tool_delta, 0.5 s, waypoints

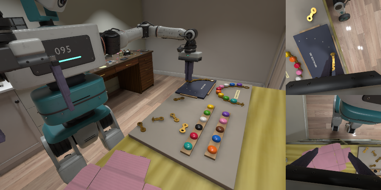R -260 168 250, 0 100 0, 72 0 69, 128. L 259 338 813, 0 100 0, -66 0 75, 10. Base. Camera 1221, -5 47 88, 99 10 0

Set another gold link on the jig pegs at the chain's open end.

R500500500 L500499506500500500490 B500500500
